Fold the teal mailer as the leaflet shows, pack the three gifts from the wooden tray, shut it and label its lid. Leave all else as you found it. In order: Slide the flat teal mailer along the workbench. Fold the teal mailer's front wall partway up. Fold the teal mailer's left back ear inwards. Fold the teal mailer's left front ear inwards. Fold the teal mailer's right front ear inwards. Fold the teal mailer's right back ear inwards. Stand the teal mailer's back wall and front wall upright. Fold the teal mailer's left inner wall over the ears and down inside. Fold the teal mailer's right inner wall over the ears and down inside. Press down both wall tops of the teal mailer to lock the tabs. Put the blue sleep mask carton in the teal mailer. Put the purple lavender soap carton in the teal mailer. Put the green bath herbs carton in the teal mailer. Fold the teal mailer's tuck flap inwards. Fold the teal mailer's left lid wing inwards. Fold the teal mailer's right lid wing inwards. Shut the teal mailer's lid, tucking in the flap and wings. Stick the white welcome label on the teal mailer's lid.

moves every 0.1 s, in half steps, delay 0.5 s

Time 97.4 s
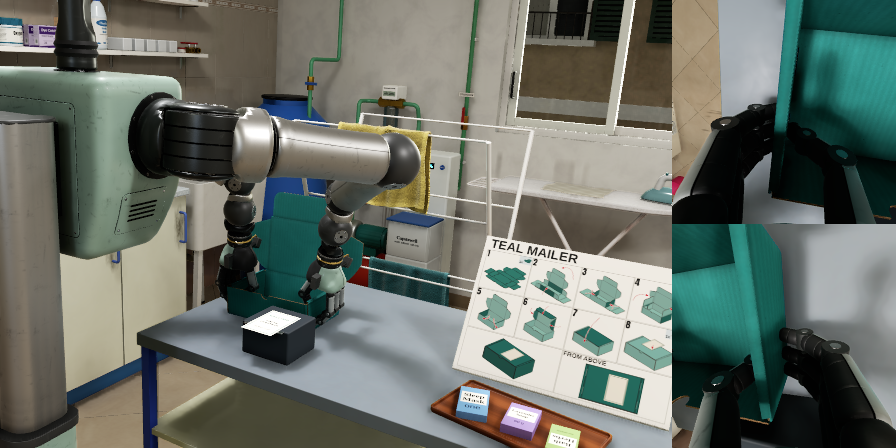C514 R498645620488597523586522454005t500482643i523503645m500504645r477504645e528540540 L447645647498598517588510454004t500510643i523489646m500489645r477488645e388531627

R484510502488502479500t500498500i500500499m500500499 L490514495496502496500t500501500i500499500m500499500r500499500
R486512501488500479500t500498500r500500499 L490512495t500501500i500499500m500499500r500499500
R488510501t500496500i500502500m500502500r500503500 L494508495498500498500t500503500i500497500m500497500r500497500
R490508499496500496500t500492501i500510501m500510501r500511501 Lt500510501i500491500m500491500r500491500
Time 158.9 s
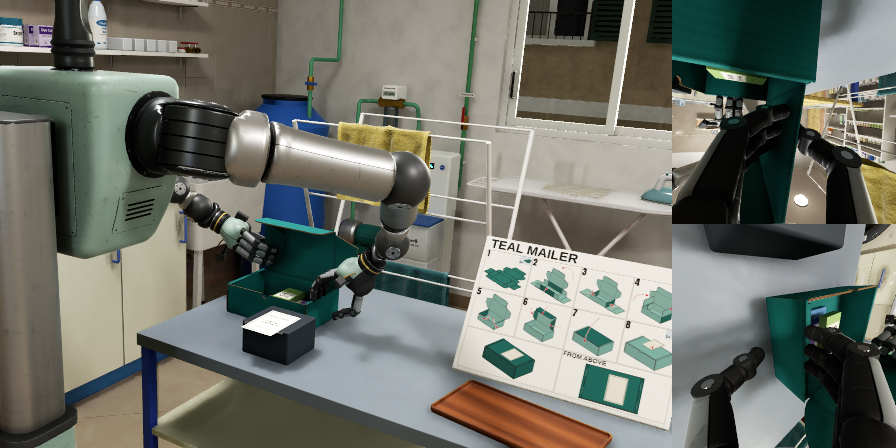C514 R504638621443576532433435536045t500469644i523531647m500531646r477531646e532547530 L466623665587544478524500597005t500514643i523498645m500491646r477484645e349561630

Lt500486494r500505498
Lt500485494i500511495m500512495
Lt500489495i500508496m500510496r500504499
L502500498t500496499i500503499m500503499r500501500
Lt500501500i500499500m500499500r500499500
hold
Lt500501500i500499500m500499500r500498500
Li500499500m500499500
Lt500502500i500496500m500497500r500497500
Lt500507500i500489500m500490500r500492501
Lt500514500i500480500m500483499r500488501
Lt500519501i500478501m500479499r500483502
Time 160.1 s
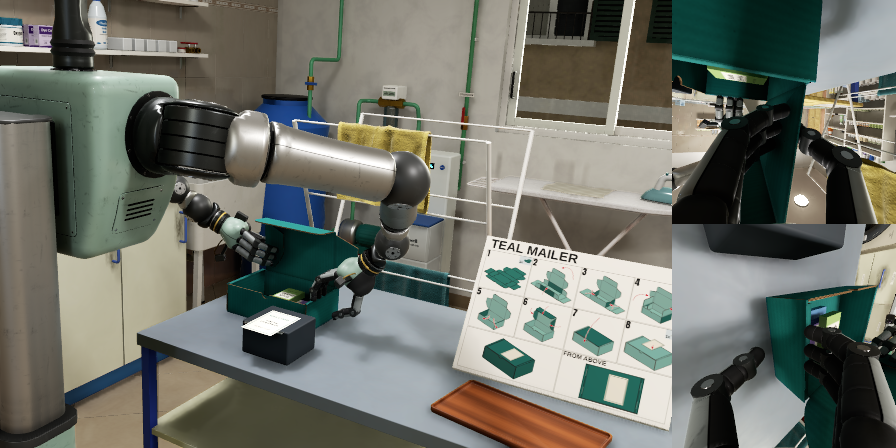C514 R504638621443576532433435536045t500469644i523531646m500531646r477531646e532547530 L466623665587544478524500597008t500516644i523497646m500490647r477484645e348561630

Lt500515501i500481501m500486500r500482501
Lt500507501i500489501m500493501r500484501
Ri500483497 Lt500501500m500499501r500488500
L500500502t500498500
